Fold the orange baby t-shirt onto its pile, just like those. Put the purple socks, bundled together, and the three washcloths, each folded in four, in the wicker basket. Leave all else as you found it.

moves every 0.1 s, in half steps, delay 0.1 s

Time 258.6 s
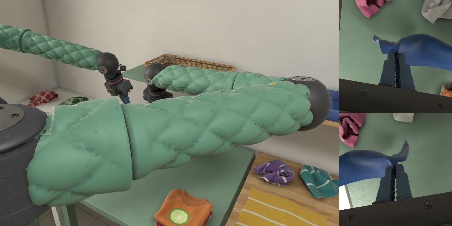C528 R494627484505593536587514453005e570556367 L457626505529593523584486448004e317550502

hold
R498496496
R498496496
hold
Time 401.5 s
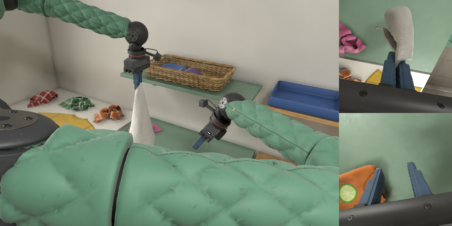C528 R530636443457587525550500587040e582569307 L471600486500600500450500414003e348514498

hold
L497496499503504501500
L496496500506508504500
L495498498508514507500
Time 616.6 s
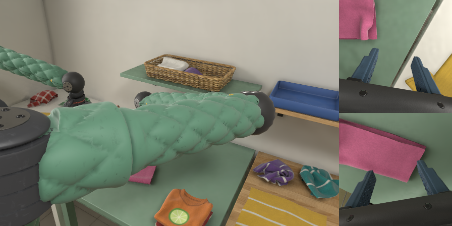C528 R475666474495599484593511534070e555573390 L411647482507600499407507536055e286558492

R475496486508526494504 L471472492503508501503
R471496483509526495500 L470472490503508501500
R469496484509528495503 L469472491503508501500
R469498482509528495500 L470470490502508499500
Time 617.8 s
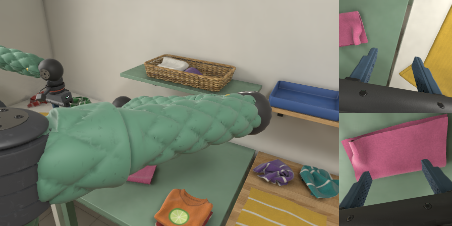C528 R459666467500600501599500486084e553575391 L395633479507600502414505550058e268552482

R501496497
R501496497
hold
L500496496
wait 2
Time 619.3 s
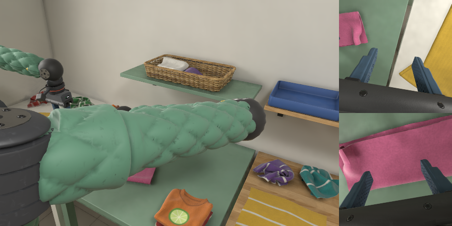C528 R459680468500600500599500486081e550583392 L395633478507600502414505550058e267552482

R504534498
R501524497
R501510497500500500500
hold
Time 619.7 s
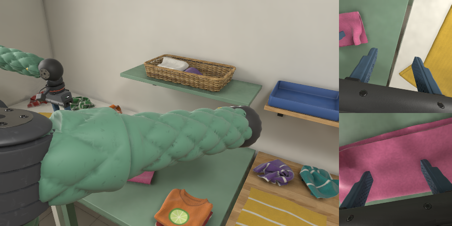C528 R459687468500600500599500486081e549586392 L395633478507600502414505550058e267552482

L501496497
R499498498
hold
hold
R501498497
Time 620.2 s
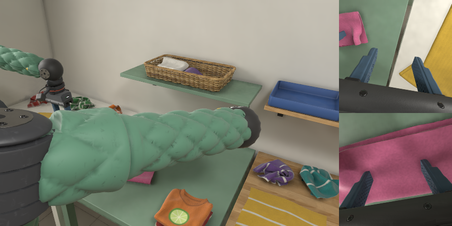C528 R459687468500600500599500486081e549586392 L395633478507600502414505550058e268552482

R501502497
R501504497
R501504497
R501504497500500500497
R501504497500500500509
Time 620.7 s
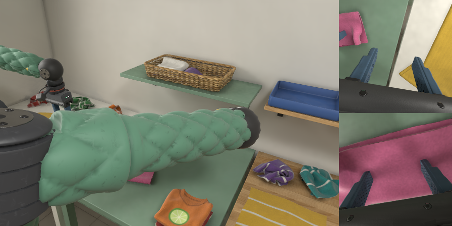C528 R459688468500600500599500486081e549587392 L395633478507600502414505550058e268552482

R501504497
R501504497
hold
R501504497
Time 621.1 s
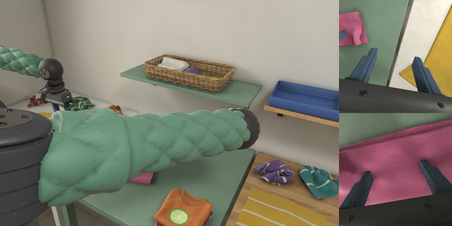C528 R459689468500600500599500486080e549587392 L395633478507600502414505550058e268552482

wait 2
R501504497500500500494
hold
R501504497500500500494
hold
R500504496500500500497
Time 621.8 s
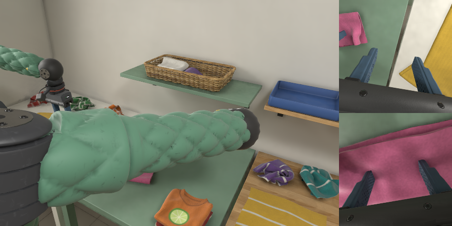C528 R459689468500600499599500486075e549587392 L395633478507600502414505550058e268552482

hold
R500504496502500499495
hold
R500504496500500500492
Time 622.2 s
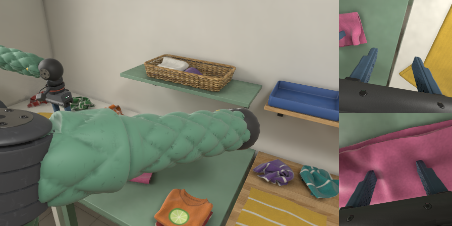C528 R459689468500600500599500486068e549587392 L395633478507600502414505550058e268552482

hold
R501506497500500500493
hold
R500504496500500500493
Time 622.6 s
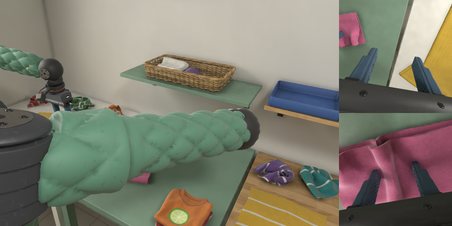C528 R459689468500600500599500486054e549588392 L395633478507600502414505550058e268552482

hold
R500504496500500500493
hold
R500506496500500500492
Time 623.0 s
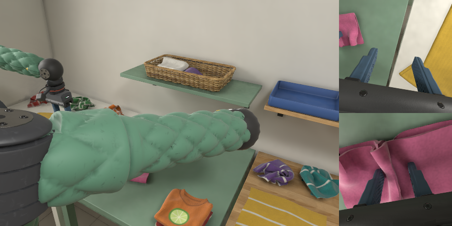C528 R459689468500600500599500486041e549588392 L395633478507600502414505550058e268552482

hold
R502504495500500500492
hold
R500506496498500501493
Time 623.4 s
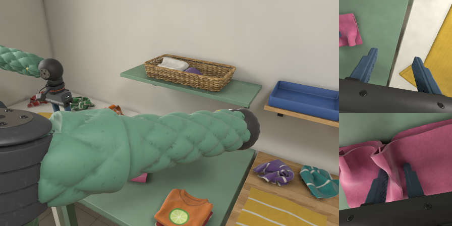C528 R459689468500600500599500486027e549588392 L395633478507600502414505550058e268552482

hold
R500504496499500498490
hold
R502506495500500500493
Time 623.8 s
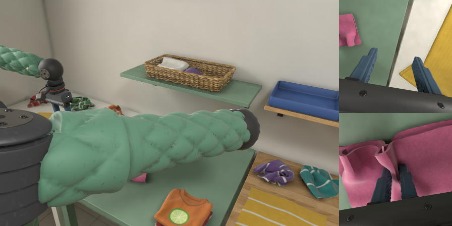C528 R459689468500600500599500486014e549588393 L395633478507600502414505550058e268552482

R502506495500500500493
R502504495500500500495
R503506496500500500495
R503506496500500500495
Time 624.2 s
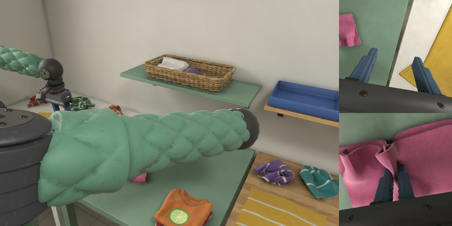C528 R459689468500600500599500486009e549588392 L395633478507600502414505550058e268552482

R502504495500500500495
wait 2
R503496496
R503492496
R502484495
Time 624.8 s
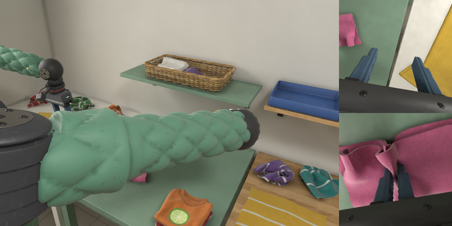C528 R459689468500600500599500486009e549587392 L395633478507600502414505550058e268552482

R500474496
R501466497
R501460497
R501458497
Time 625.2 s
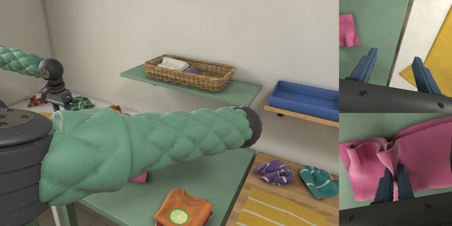C528 R459684468500600500599500486009e550584392 L395633478507600502414505550058e268552482

R501458497
R501460497
R499460498
R499460498e499480507
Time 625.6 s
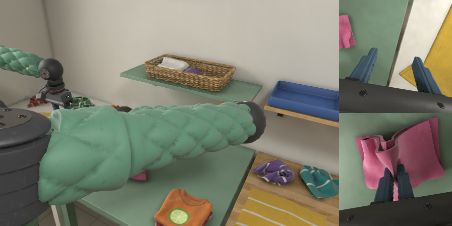C528 R459675468500600500599500486009e552580391 L395633478507600502414505550058e268552482

R501458497
R501460497
R499460498
R498458496
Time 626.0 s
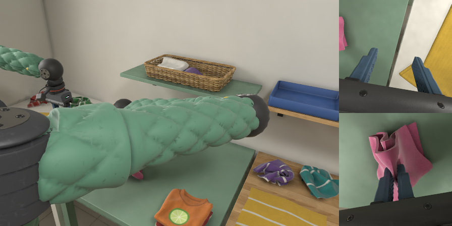C528 R459667468500600500599500486009e553575391 L395633478507600502414505550058e267552482

R500460496
R501460497
R502460499
R501458497
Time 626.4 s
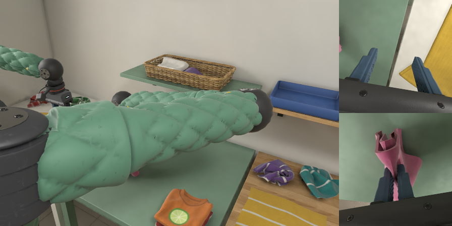C528 R459659468500600500599500486009e554571391 L395633478507600502414505550058e267552482

R501460497
R501464497e496478509
R501468497e498482505
R501474497
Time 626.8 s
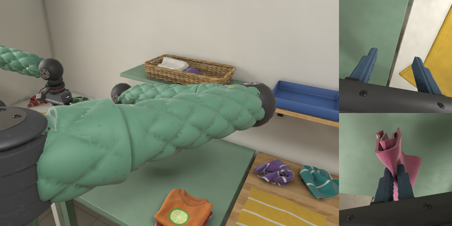C528 R459651468500600500599500486009e555566391 L395633478507600502414505550058e267552482

R501482497
R501488497
hold
hold
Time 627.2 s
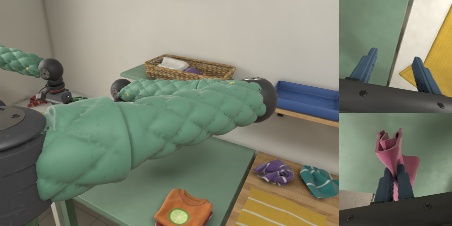C528 R459648468500600500599500486009e555565391 L395633478507600502414505550058e268552482

hold
hold
hold
hold
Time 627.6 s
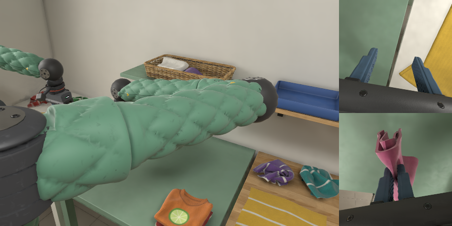C528 R459648468500600500599500486009e555565391 L395633478507600502414505550058e267552482

hold
hold
hold
hold
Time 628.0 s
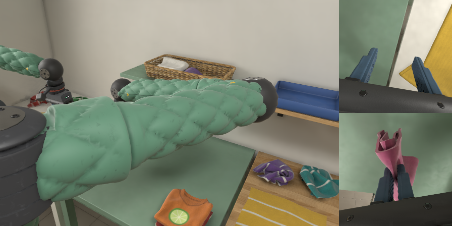C528 R459648468500600500599500486009e555565391 L395633478507600502414505550058e267552482

hold
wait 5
R503488496500498500500
R504476495500496500500
R509460495502492499500
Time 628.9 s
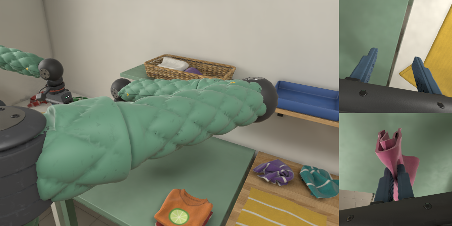C528 R459648468500600500599500487009e555565391 L395633478507600502414505550058e267552482

R511450495502490499500
R515440494502488499500
R519432497502486499500
R521430498502484499500
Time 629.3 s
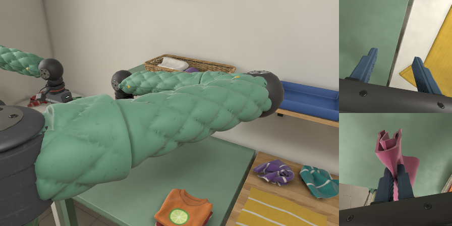C528 R462636468501600501600499494008e558557387 L395633478507600502414505550058e267552482

R521432498502484499500e506464490
R521432498502484499500e506462490
R522430500504484498500
R524432499504484498500
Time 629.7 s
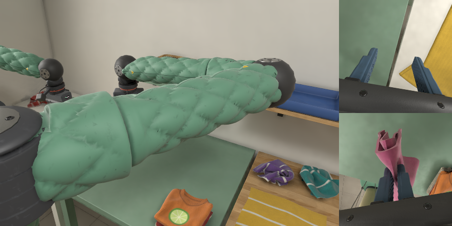C528 R466622468502600503600498506008e560548384 L395633478507600502414505550058e267552481

R525432501503484496500
R525434501503484496500
R525434501503484496500
R527434500503484496500
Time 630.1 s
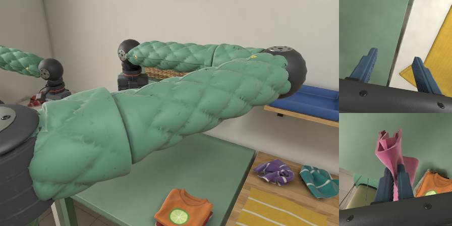C528 R471610469503600505599496516008e562543380 L395633478507600502414505550058e267552482

R527434500503484496500
R528432502504484498500e503468487
R530430502504484498500
R530428502503484496500
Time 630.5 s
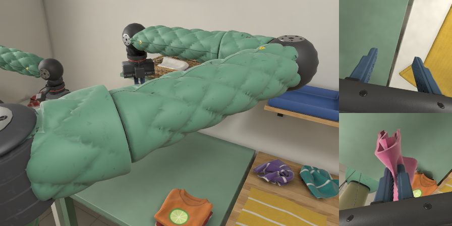C528 R477594470505600508596493528008e564534374 L395633478507600502414505550058e267552481

R530428502502484495500
R531426504503484496500
R534426505504484495500
R537428506504484495500
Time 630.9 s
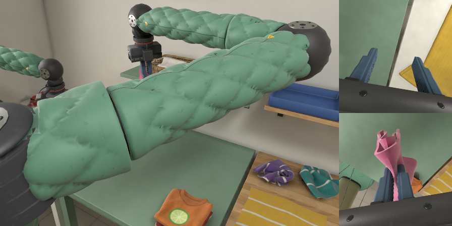C528 R484579471506599511592490539008e565528370 L395633478507600502414505550058e267552481

R538428508504484495500
R539432509504484494500e496474493
R539434509504484494500e496474493
R539438511504484494500
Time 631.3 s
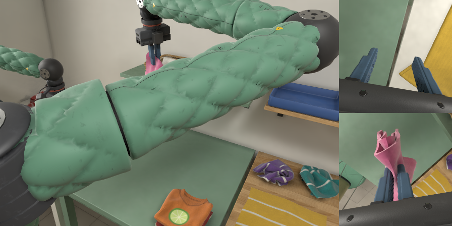C528 R491567473508599514587486548008e566523367 L395633478507600502414505550058e267552481

R540446513505484493500
R543456514505484493500
R546462515505484493500
R545472517505482493500
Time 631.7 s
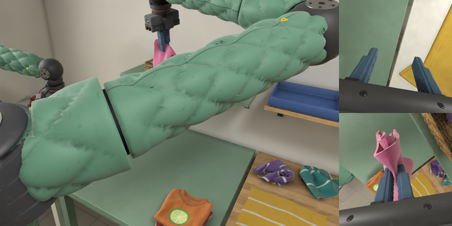C528 R501554477511598518579480558008e566519363 L395633478507600502414505550058e267552481

R547478521506482490500
R551482525508480489500
R556484530510478488500
R561484536509478487500e500506504
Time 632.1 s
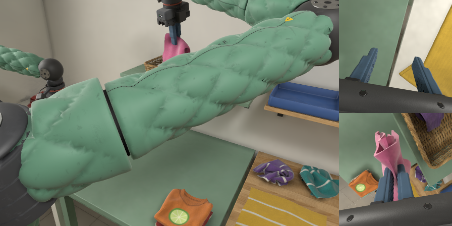C528 R510551482514596524570474566008e567519362 L395633478507600502414505550058e267552481

R563486540511480486500e498502505
R562486542511482486500
R561490545512482485500
R556490548512486485500
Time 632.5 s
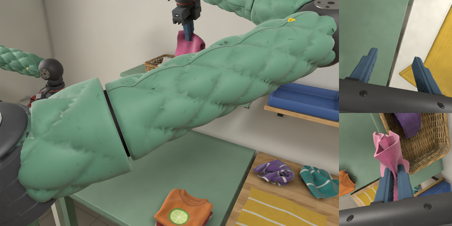C528 R525548492520592533555461574008e568520361 L395633478507600502414505550058e267552481

R552494545512490487500
R546498546512494489500
R544506547513496491500
R542512548513496491500
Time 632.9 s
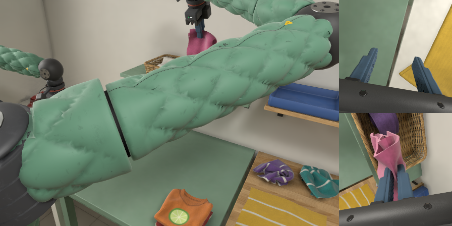C528 R534548502524588541547452574008e567521363 L395633478507600502414505550058e267552481

R540518547513496491500
R538526548513498491500e490520530
R537530546512498492500
R533530544512498492500
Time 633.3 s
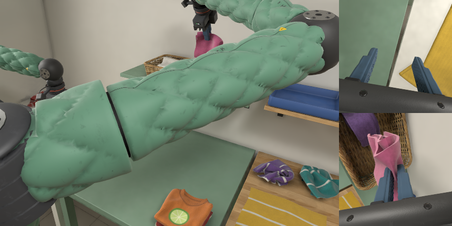C528 R543552513529583549542444571008e567524366 L395633478507600502414505550058e267552481

R530528536510500493500
R521522528509500495500
R514514518507500496500
R506506508
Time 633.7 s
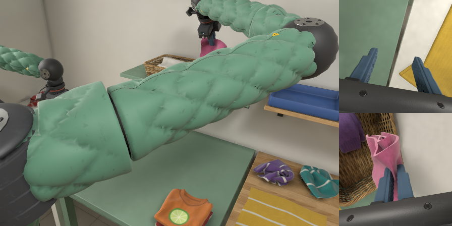C528 R550559522532578554539437567008e566529370 L395633479507600502414505550058e267552481

hold
hold
hold
hold
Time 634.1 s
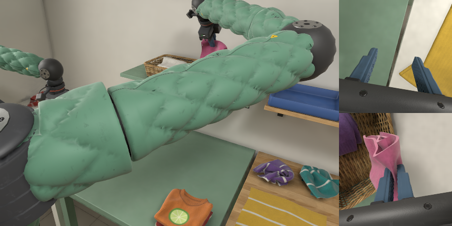C528 R550560523533577555539436567008e566529370 L395633478507600502414505550058e267552481

hold
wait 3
R503498496502500499500
R505502497504500498500
R509508500504500500500
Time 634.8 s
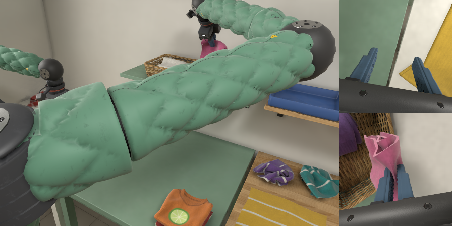C528 R550560523533577555539436566008e566529370 L395633478507600502414505550058e267552481

R511512503506500499500
R512516505505500497500
R512518505505498497500
R510516506505498497500
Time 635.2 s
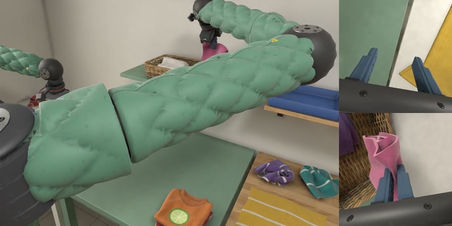C528 R552564525534575558538433564008e567532370 L395633478507600502414505550058e267552481

R509516509505500497500
R510518511505500497500
R510518511505500497500
R510518511505500497500
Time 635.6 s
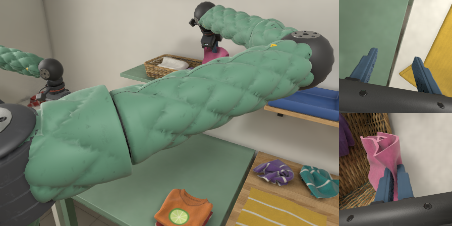C528 R554568527534572560536431563008e567534370 L395633478507600502414505550058e267552481

R508518512
R505518504
R502520499502500499500
R502522495
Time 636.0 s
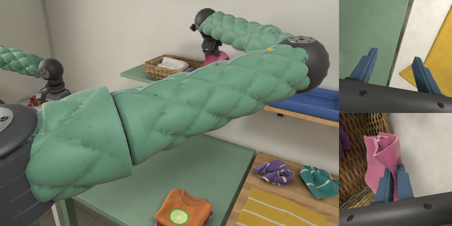C528 R555572530535571561536430561008e566537372 L395633478507600502414505550058e267552481

R499522494
R497520490
R495518487500500500500
R493516481498500501500
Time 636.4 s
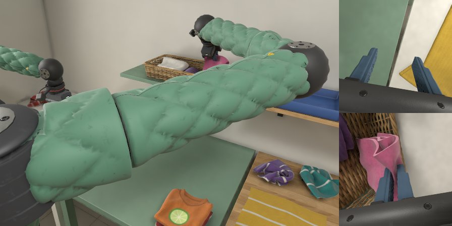C528 R555578529535571561536429561008e567540371 L395633478507600502414505550058e267552481

R489514479496500502500e496502506
R487514475496500505500e498506505
R486512473496500505500e498508505
R490514476493500504500e497512508
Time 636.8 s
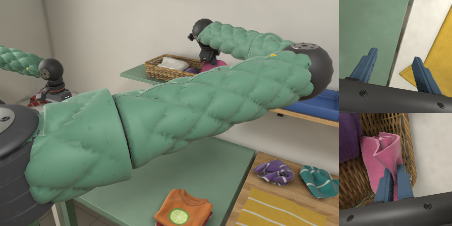C528 R553581526534573560537431563008e568540369 L395633478507600502414505550058e267552481

R491514478493500504500e497514511
R490512476493500504500e497510508
R489514474491500505500e496506509
R488512477492500506500
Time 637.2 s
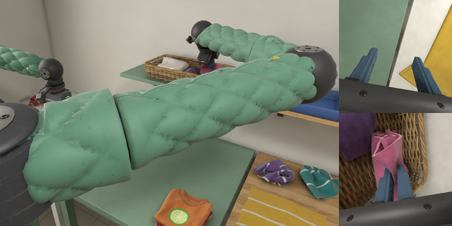C528 R550585520532577555539436566008e569540367 L395633478507600502414505550058e267552481

R488514477492500506500
R487514475489500505500
R487514475488500506500
R487514475486500507500
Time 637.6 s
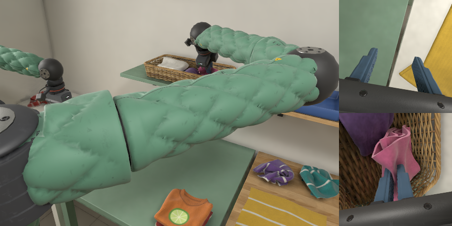C528 R547589516529582550541442570008e569541367 L395633478507600502414505550058e267552481

R489514474487500509500
R490512476487500509500
R492510480488500506500
R494506485491500505500
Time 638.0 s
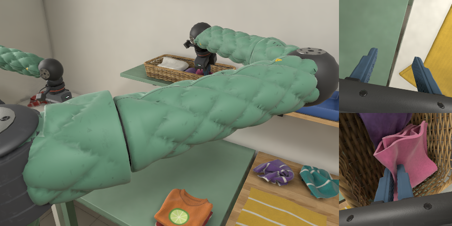C528 R545592512524587542544452575008e569541367 L395633478507600502414505550058e267552481

R495504487493500504500
hold
hold
R500498496498500501500
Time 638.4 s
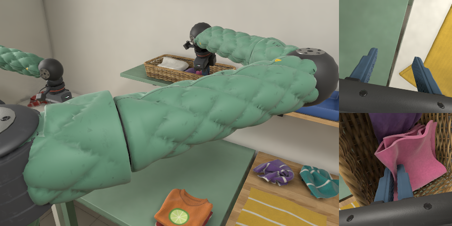C528 R544593510522589539545455577008e569541367 L395633478507600502414505550058e267552481

hold
hold
R498498492497500504500
R496498488494500505500
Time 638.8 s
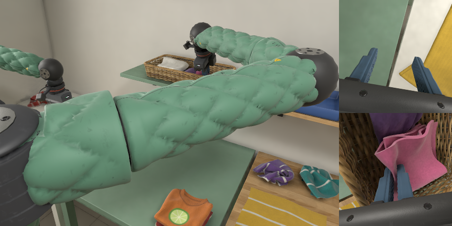C528 R544594510521590538546457578008e569541367 L395633478507600502414505550058e267552481

R495498487493500504500
R495498489493500504500
R495498491
R499498494
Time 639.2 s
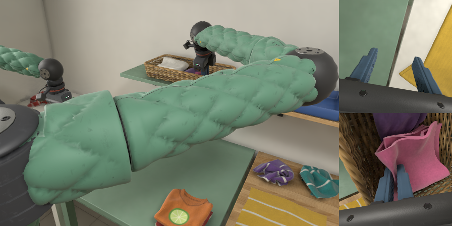C528 R543594508519592534547461580008e569541367 L395633478507600502414505550058e267552481

hold
hold
R501498497500500500517
hold
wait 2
